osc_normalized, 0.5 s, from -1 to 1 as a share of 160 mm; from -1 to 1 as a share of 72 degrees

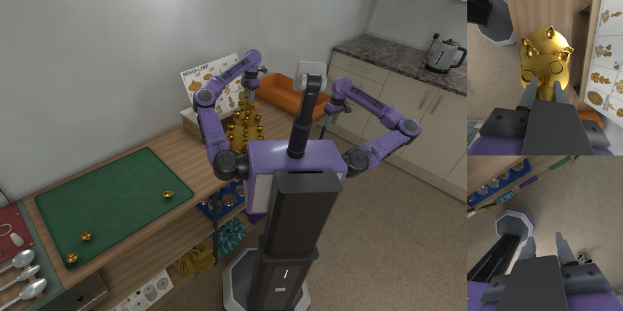R 456 -308 1029, 0 0 -100, 42 -91 0, 42. L 560 107 1113, 1 1 -100, 91 41 1, 33. Base. Camera -675 296 1832, 74 -8 -67, -7 -100 4

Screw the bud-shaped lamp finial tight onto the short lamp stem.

[0.000, 0.000, 0.000, 0.000, 0.000, 0.000, 0.10, -0.003, 0.004, 0.004, -0.008, 0.004, 0.633, 0.07, 0.000, 0.000, 0.000]
